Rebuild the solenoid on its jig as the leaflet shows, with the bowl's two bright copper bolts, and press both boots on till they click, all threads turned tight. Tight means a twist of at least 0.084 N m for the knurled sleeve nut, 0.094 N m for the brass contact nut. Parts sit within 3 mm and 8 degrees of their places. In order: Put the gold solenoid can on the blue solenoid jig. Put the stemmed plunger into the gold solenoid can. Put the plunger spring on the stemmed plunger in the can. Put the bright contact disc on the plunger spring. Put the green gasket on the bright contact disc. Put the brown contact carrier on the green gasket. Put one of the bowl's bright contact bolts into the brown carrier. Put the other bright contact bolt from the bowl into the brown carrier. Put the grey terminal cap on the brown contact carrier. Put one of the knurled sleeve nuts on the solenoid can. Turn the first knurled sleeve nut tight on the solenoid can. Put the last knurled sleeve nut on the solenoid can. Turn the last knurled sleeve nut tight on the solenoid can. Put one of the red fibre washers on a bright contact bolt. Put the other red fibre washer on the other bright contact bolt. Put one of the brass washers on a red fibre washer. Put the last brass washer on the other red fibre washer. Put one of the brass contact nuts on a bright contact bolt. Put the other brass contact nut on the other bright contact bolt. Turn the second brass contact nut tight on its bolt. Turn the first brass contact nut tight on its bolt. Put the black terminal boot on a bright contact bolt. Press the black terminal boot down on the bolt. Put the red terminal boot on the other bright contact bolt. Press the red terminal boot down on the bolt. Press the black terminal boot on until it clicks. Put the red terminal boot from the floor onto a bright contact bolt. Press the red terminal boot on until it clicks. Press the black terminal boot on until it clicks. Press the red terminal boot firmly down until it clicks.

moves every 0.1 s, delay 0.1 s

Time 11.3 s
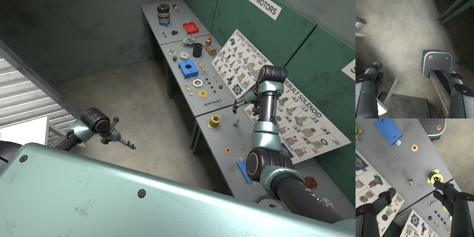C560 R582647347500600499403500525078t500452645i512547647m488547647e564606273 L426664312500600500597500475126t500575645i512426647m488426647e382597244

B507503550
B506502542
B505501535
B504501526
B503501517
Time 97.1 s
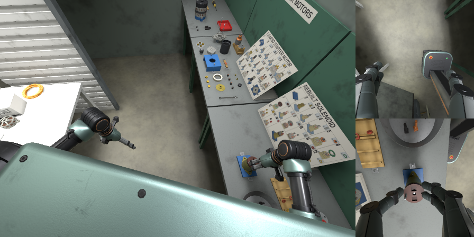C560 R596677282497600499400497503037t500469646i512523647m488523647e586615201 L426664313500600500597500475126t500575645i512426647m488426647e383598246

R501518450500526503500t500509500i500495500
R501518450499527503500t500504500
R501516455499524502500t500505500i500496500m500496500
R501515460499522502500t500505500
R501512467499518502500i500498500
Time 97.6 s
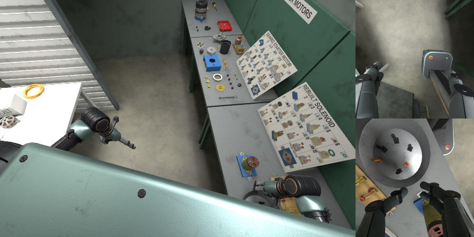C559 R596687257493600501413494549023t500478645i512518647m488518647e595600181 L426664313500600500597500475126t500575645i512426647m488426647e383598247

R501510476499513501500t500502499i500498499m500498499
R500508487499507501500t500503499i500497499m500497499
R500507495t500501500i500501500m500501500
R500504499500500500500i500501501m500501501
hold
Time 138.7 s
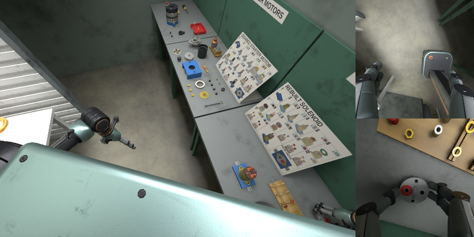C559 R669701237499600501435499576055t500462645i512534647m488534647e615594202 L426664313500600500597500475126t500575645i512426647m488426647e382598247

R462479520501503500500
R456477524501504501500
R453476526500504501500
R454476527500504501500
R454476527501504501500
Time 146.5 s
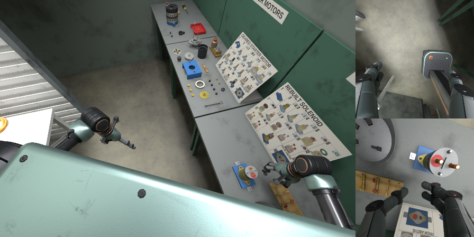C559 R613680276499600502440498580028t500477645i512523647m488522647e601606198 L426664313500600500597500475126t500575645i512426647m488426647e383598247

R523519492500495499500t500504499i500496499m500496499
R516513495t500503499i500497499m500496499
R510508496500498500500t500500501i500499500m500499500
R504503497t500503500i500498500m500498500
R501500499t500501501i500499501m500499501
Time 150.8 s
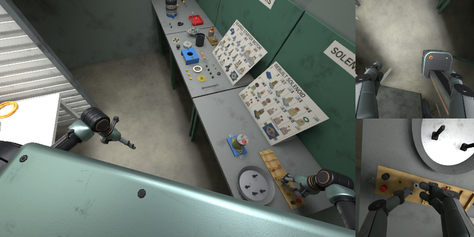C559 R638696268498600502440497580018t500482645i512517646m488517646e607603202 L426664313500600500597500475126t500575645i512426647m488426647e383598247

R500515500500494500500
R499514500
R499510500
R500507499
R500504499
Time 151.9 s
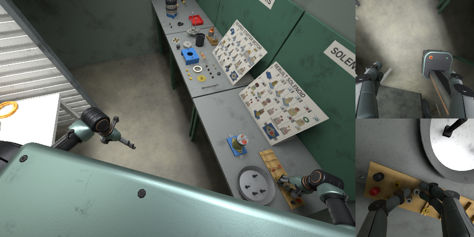C559 R638703268498600502434497575017t500482645i512517646m488517646e603607207 L426664313500600500597500475126t500575645i512426647m488426647e383598247

Ri500495500m500495500
Rt500505500i500495500m500495500
Rt500505500i500495500m500495500
R499500499i500495500m500495500
Rt500499500i500495500m500495500
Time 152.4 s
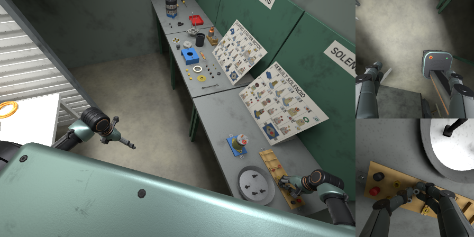C559 R638703268498600502434497575003t500489646i512510647m488509647e603607207 L426664313500600500597500475126t500575645i512426647m488426647e383598247

Rt500502499i500499499m500498499
Rt500504498i500499498m500498498
Ri500499499m500498499
hold
Rt500504499i500498500m500497499
hold
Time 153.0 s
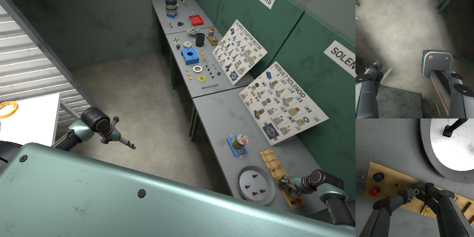C559 R638704268498600502434497575003t500489645i512510646m488509647e603607207 L426664313500600500597500475126t500575645i512426647m488426647e383598247

hold
R499494500
R497487503500501500500
R489481514500505500500
R479478525500510500500
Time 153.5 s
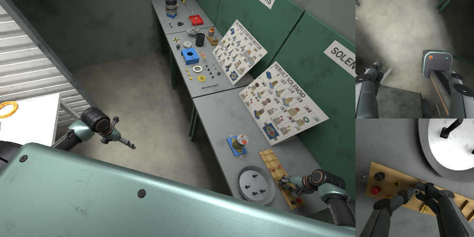C559 R637700270498600502436497576002t500490645i512510647m488509647e604606206 L426664313500600500597500475126t500575645i512426647m488426647e383598247

R472475534500513499500
R468473540500515500500
R467472541500516500500
R468473540500516500500
R468474540500515500500
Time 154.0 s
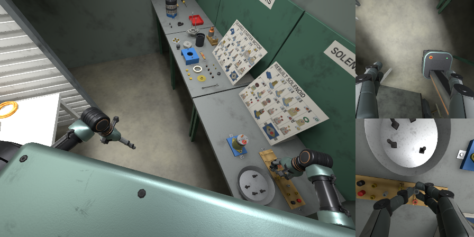C560 R621686290499600503458497591002t500490645i512510647m488509647e596613216 L426664313500600500597500475126t500575645i512426647m488426647e383598247

R468474540500515500500
R468473540500516500500
R467472540500516500500
R468473539500515500500
R471476536500514500500
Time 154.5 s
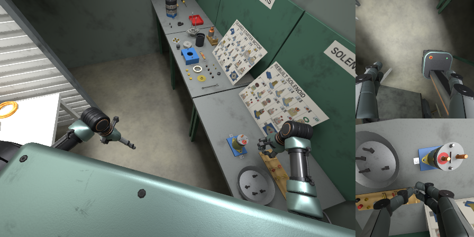C560 R603672312500600503487498599002t500490645i512510647m488509647e580619237 L426664313500600500597500475126t500575645i512426647m488426647e383598246

R476480530500512500500
R481484523500509500500
R489494512501505500500
R496502504501502500500i500497499
hold
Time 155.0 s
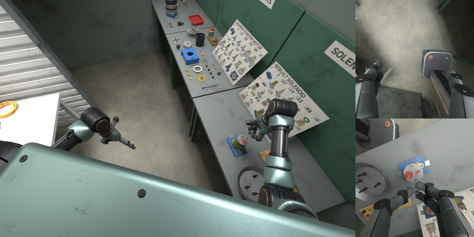C560 R593665325501600503504497600002t500490645i512510647m488509647e572618247 L426664312500600500597500475126t500575645i512426647m488426647e383597246

hold
hold
R500500499
hold
hold
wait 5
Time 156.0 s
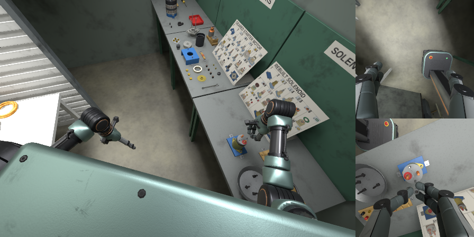C560 R593665325501600503504497600002t500490645i512509647m488509647e572618248 L426664313500600500597500475126t500575645i512426647m488426647e383598246

R501504499
R501510499
R501514499
R501516499
R501516499
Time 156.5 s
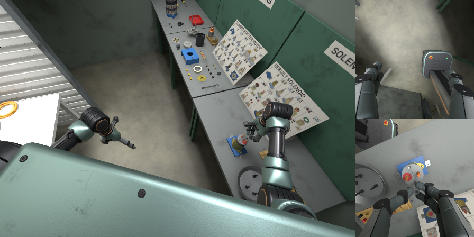C560 R593671325501600503504497600002t500490645i512509647m488509647e572618247 L426664313500600500597500475126t500575645i512426647m488426647e383598246

R501513499
R501509499
R501506499
R500505499
R500504499
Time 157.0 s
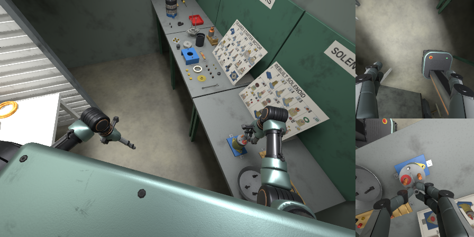C560 R594677326501600503504497600002t500490645i512509647m488509647e572618247 L426664313500600500597500475126t500575645i512426647m488426647e383598246

R500502499
hold
R501499499
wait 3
Rt500502499i500498499m500498499
Rt500501500i500499500m500499500
Rt500498500i500502500m500502500
Rt500497500i500503500m500503500
Rt500496500i500504500m500504500
Rt500495500i500506500m500506500
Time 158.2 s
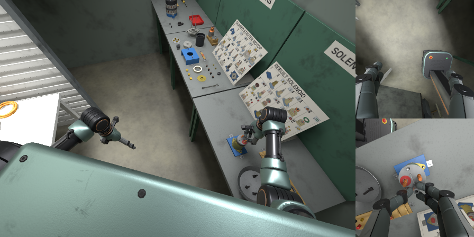C560 R594677326501600503504497600006t500488646i512511647m488510647e572618247 L426664313500600500597500475126t500575645i512426647m488426647e383598246

hold
Ri500502500
hold
hold
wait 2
R500493499t500492500i500508500m500508500
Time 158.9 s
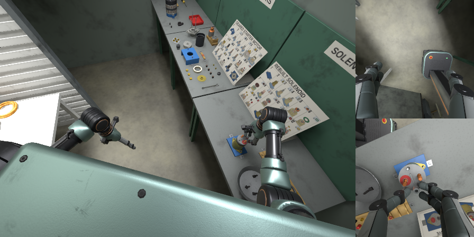C560 R594677326501600503504497600016t500483646i512516647m488516647e572618247 L426664313500600500597500475126t500575645i512426647m488426647e383598246

R500488499500496500500
R499488498499482501500t500494500
R498491497499466501500
R497493498499456502500
R497496497498453502500
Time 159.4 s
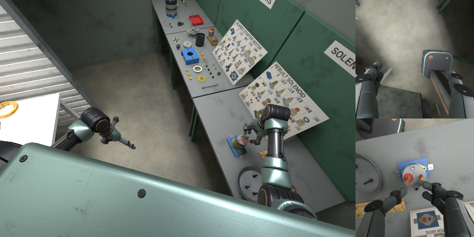C560 R593673325499600502468498595031t500476646i512524647m488523647e572618248 L426664313500600500597500475126t500575645i512426647m488426647e383598246

R497496498499452502500
R496497497500451503500
R496497497500451504500
R497497497501451504500
R497497498502451504500
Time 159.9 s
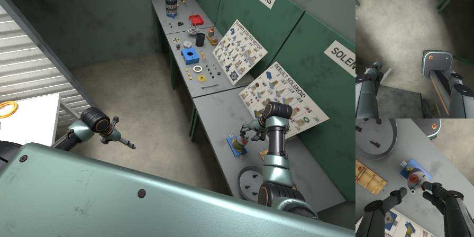C560 R591671324494600497406495533031t500476646i512524647m488524647e573617249 L426664313500600500597500475126t500575645i512426647m488426647e383598246

R497497498502451504500
R497497498502454505500
R496499497502459505500
R498503497502473503500
R499505498501488501500
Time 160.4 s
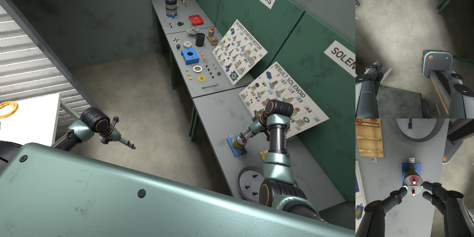C560 R589671323489599494413487453031t500476646i512524647m488524647e573616250 L426664313500600500597500475126t500575645i512426647m488426647e383598246

R500504499500497500500
hold
R500499499500500500500
hold
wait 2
R501503499
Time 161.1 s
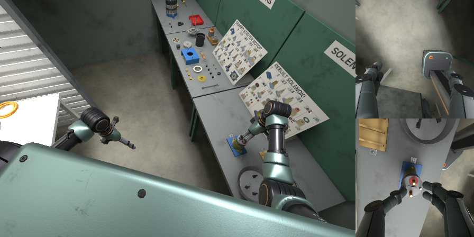C560 R588672323489599493416487448031t500476646i512524647m488524647e573616251 L426664313500600500597500475126t500575645i512426647m488426647e383598246

R501506499
R500506499
R500506499
hold
R499505498t500497501
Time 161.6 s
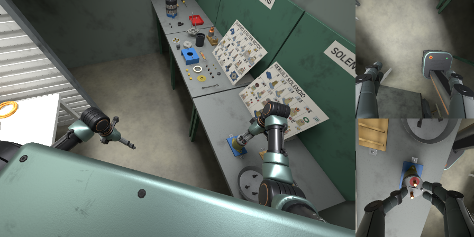C559 R589674324490599494416488448029t500478645i512524647m488524647e573616252 L426664313500600500597500475126t500575645i512426647m488426647e383598247

hold
hold
R497505502500523501500t500496502
R496505506500546501500t500495502
R497504508500554502500
R499504509500556502500t500494503
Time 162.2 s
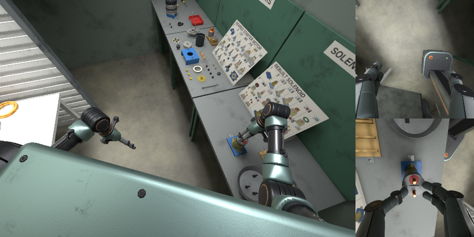C559 R589674326489599498403489478029t500478644i512524647m488524647e573617251 L426664313500600500597500475126t500575645i512426647m488426647e383598247

R502505509500557502500
R504505509500557502500t500494503
R506506508500556502500t500494502
R508506506500556502500
R510506504501557501500
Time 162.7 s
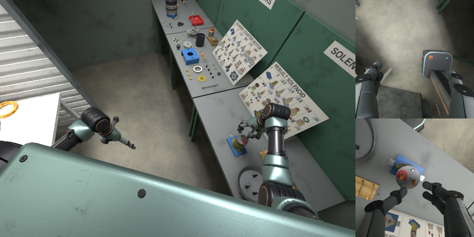C559 R591673332493599510441488580031t500476646i512524647m488524647e573617250 L427664313500600500597500475126t500575645i512426647m488426647e384598247

R511506501501557501500t500495501
R511506499501557501500
R511506496501557501500
R510506494501556501500
R509506492500557501500
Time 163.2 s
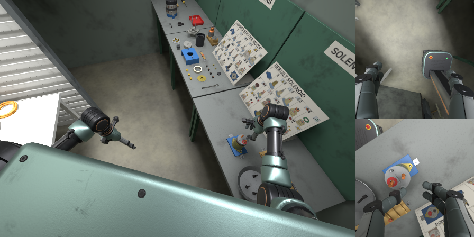C559 R596673333504599512530487594032t500475645i512524647m488524647e572617249 L426664313500600500597500475126t500575645i512426647m488426647e383598247

R507506491500558500500
R506506489500558500500
R504506489501557500500
R502506488500557499500
R499506488500557499500t500495502
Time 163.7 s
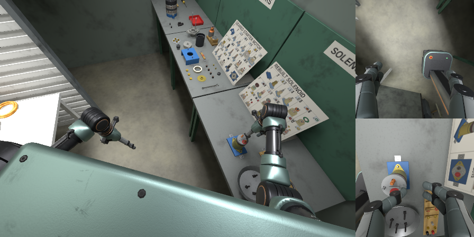C559 R600674328512599501599488509031t500476645i512524647m488524647e571617251 L426664313500600500597500475126t500575645i512426647m488426647e383598247

R497506489500556500500
R496506489500557500500
R495505490499557500500
R494505491499555500500t500493503
R495501494499535499500t500492503
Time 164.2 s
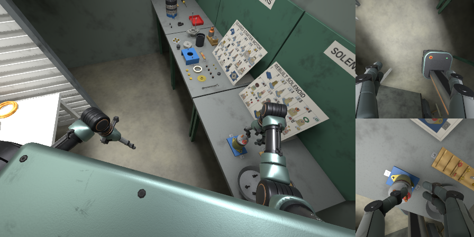C559 R597674323506599491558489419030t500477645i512524647m488524647e572617252 L426664313500600500597500475126t500575645i512426647m488426647e383598247

R498496496499515499500
R500496498
Rt500498500
Rt500504499
Rt500505498
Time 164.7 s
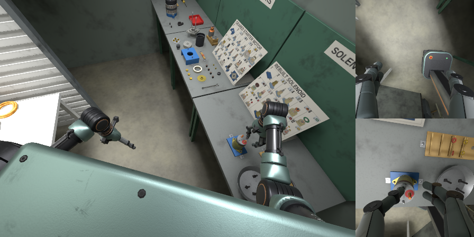C560 R596673321505599489538488409036t500470647i512524647m488524647e571617251 L426664313500600500597500475126t500575645i512426647m488426647e383597246

hold
hold
R504500503500476500500
R507499506500453500500t500501500
R507499507500445500500
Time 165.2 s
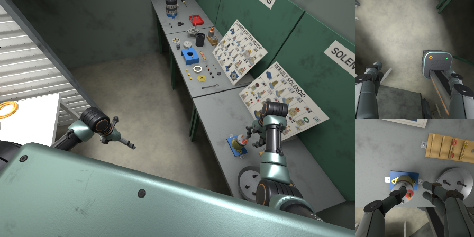C560 R597673322508599490560487421032t500475646i512524647m488524647e571617251 L426664313500600500597500475126t500575645i512426647m488426647e383598246

R506500507500445500500
R504499508500444500500
R503499509500443500500
R500499509500444500500
R498499509501444500500
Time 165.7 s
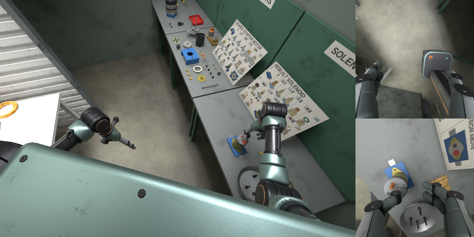C560 R599673327512599501598488512031t500476646i512524647m488524647e571617250 L426664313500600500597500475126t500575645i512426647m488426647e383598246

R495499508501444500500
R494500506500444500500
R492500505500444500500
R491499503501445500500
R490499502501444500500
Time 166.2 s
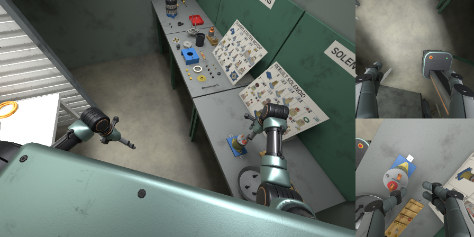C560 R596673332505599512538488592031t500476646i512524647m488524647e572618248 L426664313500600500597500475126t500575645i512426647m488426647e383598246

R490499500500444500500
R491499497500445500500
R491499495500445500500
R492500493500445500500
R493499491500444500500
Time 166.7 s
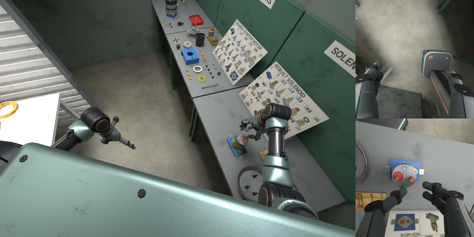C560 R590673331492599510439487578031t500476646i512524647m488524647e573617249 L426664313500600500597500475126t500575645i512426647m488426647e383598246

R495499490500444500500
R497499489500444500500
R499499489500445500500
R502499489501445500500
R503500490501446500500
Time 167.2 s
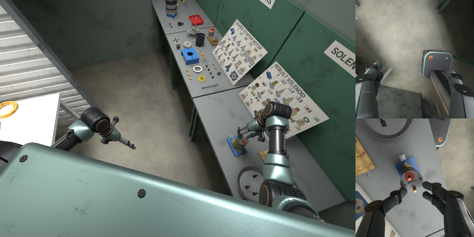C560 R588673326487599498402487486031t500476646i512524647m488524647e573616250 L426664313500600500597500475126t500575645i512426647m488426647e383598246

R502504492500466500500
R501508497500490500500
R499507502500519500500
R496506506499543501500
R497505508499553501500t500497501
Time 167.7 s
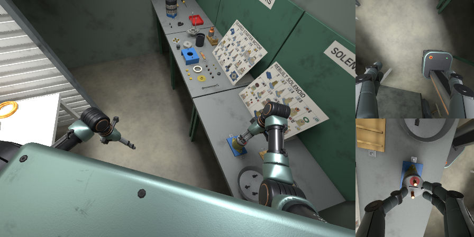C559 R589674325489599496407488466029t500478645i512524647m488524647e574616251 L426664313500600500597500475126t500575645i512426647m488426647e383598247

R499505509500557501500t500497501
R501505509500557501500
R503505509500558502500t500496502
R505505508501557502500t500495502
R508505507501558501500
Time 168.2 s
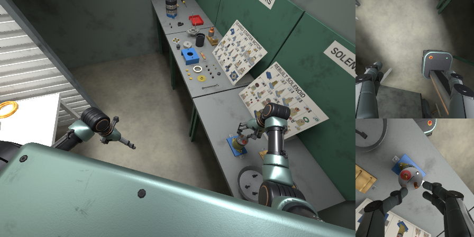C559 R589674330490599507417488555030t500477645i512524647m488524647e573617250 L426664313500600500597500475126t500575645i512426647m488426647e383598247

R509506505500556501500
R510506503501557501500
R511506500501557501500t500496502
R511506497501557501500t500496502
R510506496501557501500
